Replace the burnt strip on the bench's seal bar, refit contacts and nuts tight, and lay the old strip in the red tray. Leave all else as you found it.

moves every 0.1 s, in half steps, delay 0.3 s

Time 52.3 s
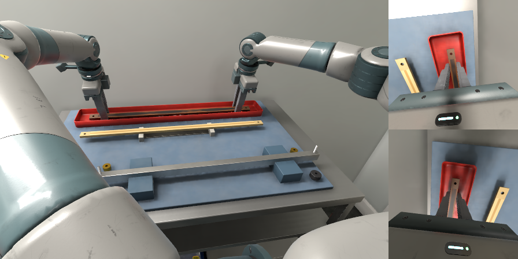C535 R550611452497598519515519403021e612541377 L424611432498598520485480597021e424525335

R502496497500500500510 L502496497500500503510
R502496497502500501508 L502496497500500503508
hold
R504498498501502498500
R502496497 L501496498
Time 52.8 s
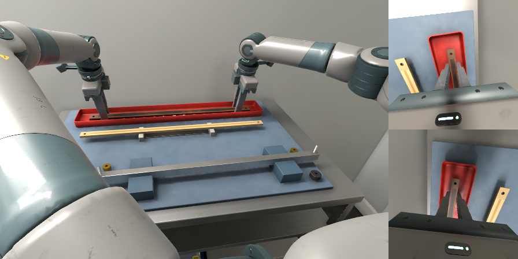C535 R549611452496598519515519403029e612541377 L424611432498598520485480597023e424525335

R501486496 L501486496
R503472492500500500500 L502470494
R504448488 L503444490
R507432480497500500500e498462493 L506428479497500500500
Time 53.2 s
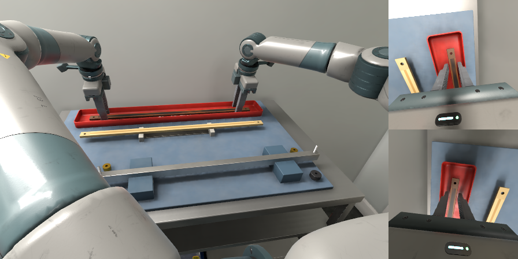C535 R550611452497598520515520403029e612541377 L424611432497598520485480597029e425524335

R512442444490500500500 L512440441490500497500
R518466403482500497515 L518466401482500497515
R523490374478500496500 L521490373478498496500
R524500370475500496500e556490495 L524498370475498496500
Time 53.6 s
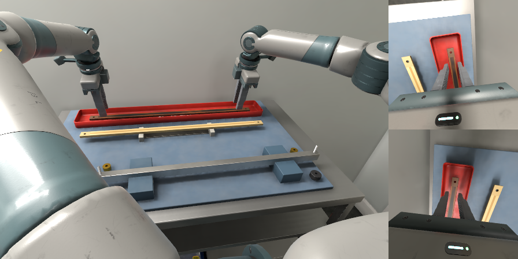C535 R550604450497598519515520403029e613537377 L424604431497598520485480597029e424521333

R523502387477500497500e546494495 L520500387478500496500
R520502415482500497500e531496496 L518500413482500497500
R513502447488500499500 L511502446488500499500
R505502471 L507500470
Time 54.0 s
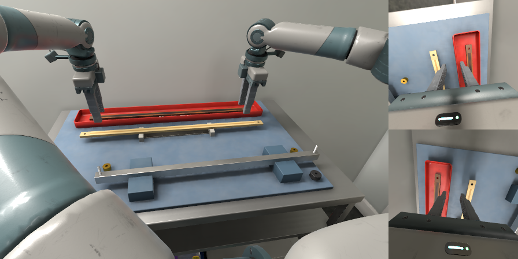C535 R553600432499600509515509402044e623532376 L427600412499600509484491598044e418515323

hold
R502500494
hold
hold
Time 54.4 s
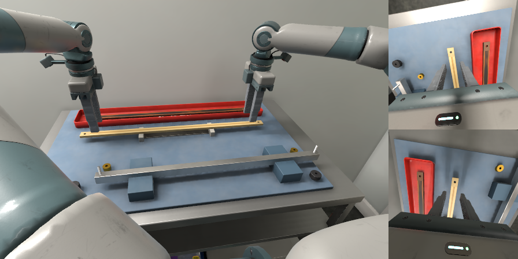C535 R555600421500600501515501401044e628531375 L429600401500600501484499599044e415513317

R502512497 L502512497
R501526498 L502526497
R501536498500498500500 L502536497
R500534500 L501534498
R498526499 L502526497
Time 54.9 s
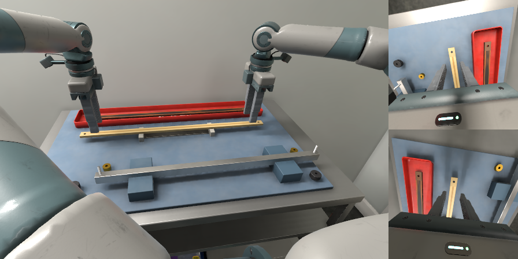C535 R555601420500600500515500401044e628531375 L429601400500600500484500599044e415513317

R500514497500500500500 L501514498
R501504498
hold
hold
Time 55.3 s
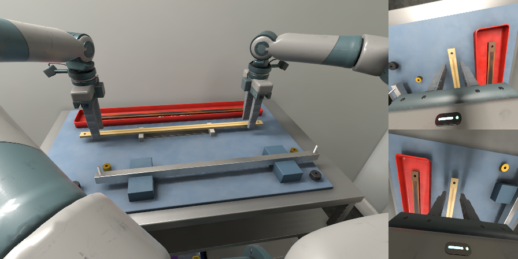C535 R554607420500600500516500401044e628535376 L429607400500600500484500599044e415516318

hold
R502498497500500500460 L502498497500500500460
R502498497500500500460 L502498497500500500460
R502498497500500500460 L502496497500500500467
R501498498500500500490
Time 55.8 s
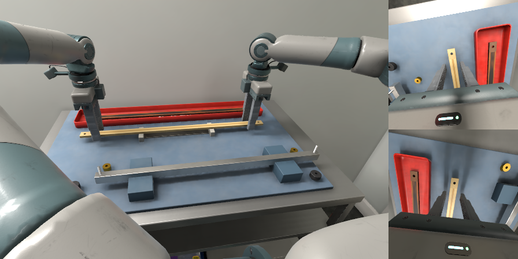C535 R554608420500600500516500401044e628536376 L429608400500600500484500599044e415516319

R501498498500500500490
R501498498500500500490
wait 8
R502474497 L504472498
R504450495e495470494 L505448496
R513420482 L513418482
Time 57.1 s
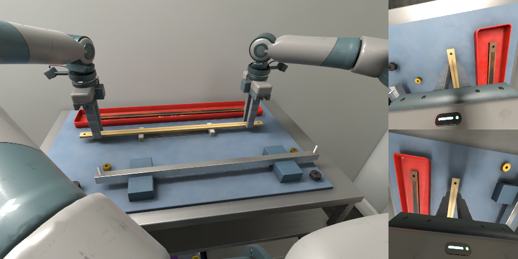C535 R554608420500600500516500401021e628536376 L429608400500600500484500599021e415516319

R523408463 L526408462
R542424434 L544422433500498500500
R558450411 L560448408
R567478398e592482475 L568476394
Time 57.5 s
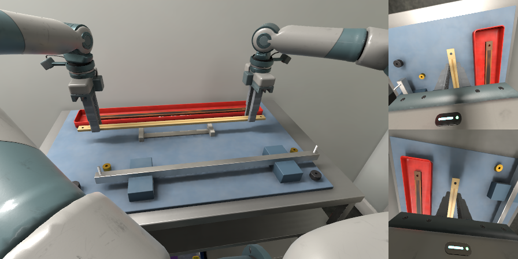C535 R555599419500600500516500401021e628531375 L430599399500600500484500599021e415513317

R571490393e593484470 L573490387
R571498390497498500500e590488468 L573498387
R572500389e588494467 L573498387
R571500390e585496464 L572498389
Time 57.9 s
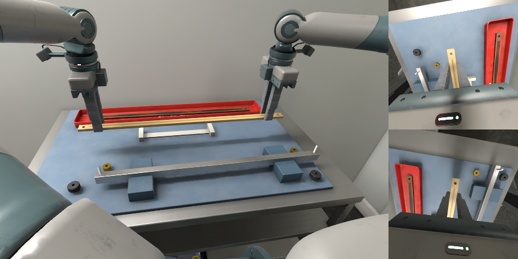C535 R565591404500600501516501401021e641524371 L439591383499600501483499599021e412507305

R567500395e579500465 L569498392498500496500
R554506416e559502472 L557506412
R539512439 L540512437
R522514464 L524512465
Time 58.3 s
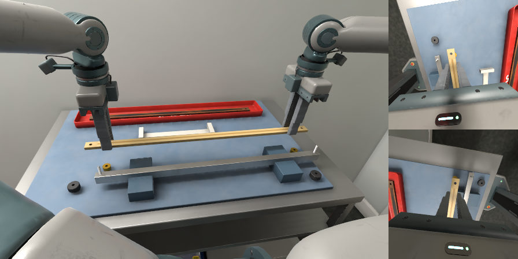C535 R575591388500600501517501401021e657522364 L450591366498600501483499599021e408506294

R512510481 L513508482
hold
hold
hold
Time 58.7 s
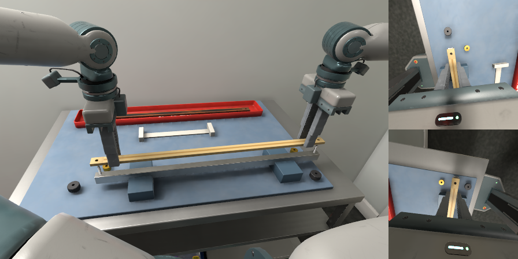C535 R583592375500600500517500401021e666522360 L458593354499600500483500598021e406506290

hold
L504496498502500494500
hold
hold
hold
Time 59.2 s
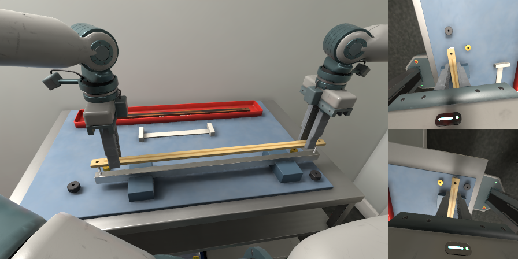C535 R583593375500600500517500401021e667522360 L458593353499600500483500598021e406506290

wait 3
R500502500 L503500500
R500506500 L500506500
R500510500 L500510500
R501514498 L501514498
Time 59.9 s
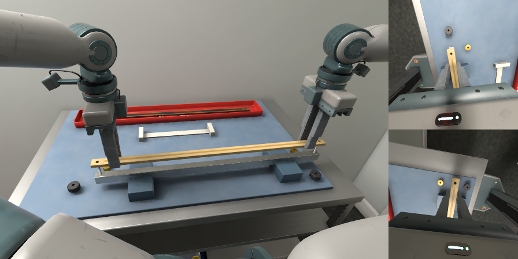C535 R583593375500600500517500401021e667523360 L458593353500600500483500598021e405506289

R501518498 L504516498
R502522497 L504520498
R501524498 L504522498
R501524498 L503524500
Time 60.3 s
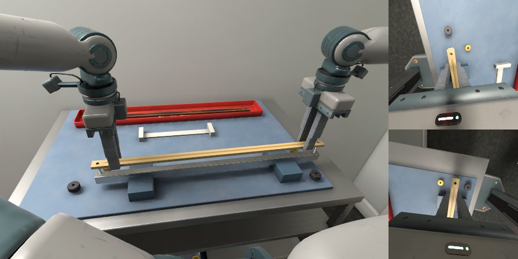C535 R583595375500600500517500401021e666523360 L458595353500600500483500598021e405507289

R501520498 L501520498
R501516498 L501514498
R501510498 L502508497
hold
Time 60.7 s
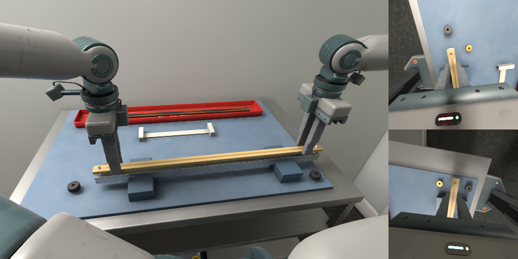C535 R583599375500600500517500401021e667526361 L458599353500600500483500598021e405508291

R502502497
hold
L503498500
hold
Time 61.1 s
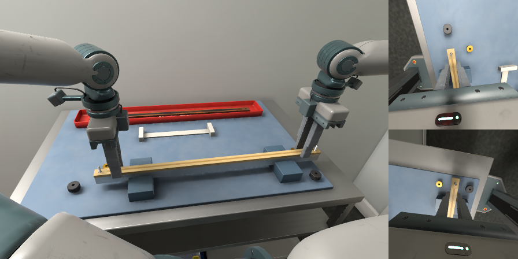C535 R583601375500600500517500401021e667527362 L458602353500600500483500598021e405509291

hold
R501500498500500500513 L503498500500500500513
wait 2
L502498497
R501486498 L501486496
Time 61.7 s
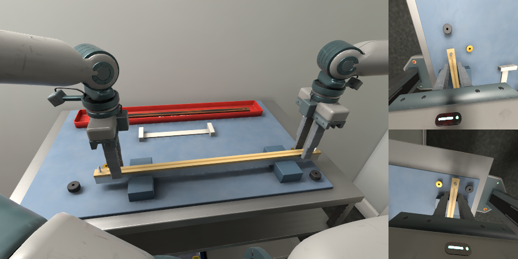C535 R583601375500600500517500401034e667528362 L458602353500600500483500599034e405509292

R501462498 L501462496
R505448514 L486448515
R511452541e500480493 L461452541
R516482565500500500510 L439480564500500500510
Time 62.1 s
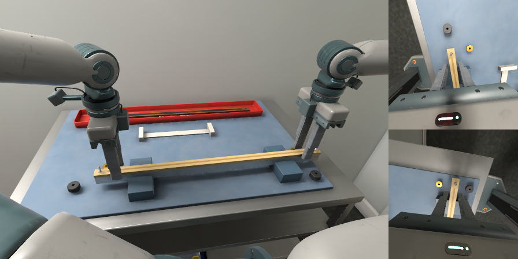C535 R583601375500600500517500401034e667527362 L458601353500600500483500598034e405509291

R516520578 L432518574
R514548564 L444548560
R511560536 L466560535
R506552512 L489552512
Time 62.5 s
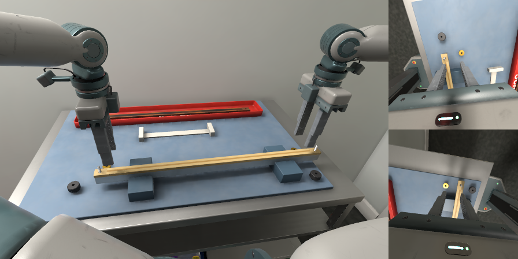C535 R585594383500600500517500401044e667524360 L451594361501600500483500598044e405508291

R503532500502500501500 L498530499
R502514497 L502514497
hold
hold
